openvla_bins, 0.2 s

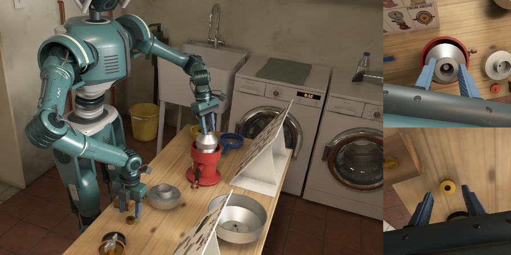R -213 291 1301, -7 89 45, 91 24 -33, 52. L 65 9 1497, 14 95 27, -69 29 -66, 39. Base. Camera 914, 7 -89 -46

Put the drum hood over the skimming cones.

127 142 135 128 128 128 103 127 138 133 128 128 128 76 128 128 128
